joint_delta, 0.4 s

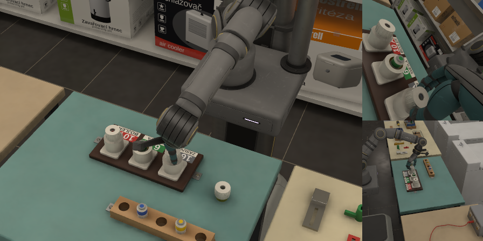R joints -34 46 -42 75 10 102 148, 453 13 921, 0 0 -100, -90 -43 0, 33, tips 7 16 104, 18 61 106, 4 62 106. Torso joints 499. Base. Camera 1153 365 1775, -65 -31 -69, -43 90 0

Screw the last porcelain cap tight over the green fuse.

R500500500500500500500514t505494500i500508499m500507499 B500500500
